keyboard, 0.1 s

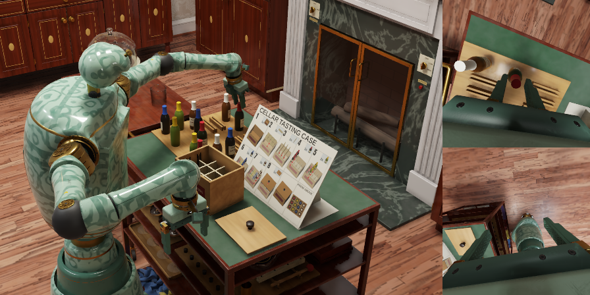R -94 1032 1241, 0 100 0, -78 0 -62, 110. L 79 1155 2296, 18 97 16, 63 0 -77, 36. Base. Camera 2072, 0 51 86, 100 0 0

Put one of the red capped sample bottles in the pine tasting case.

L> a1 x36
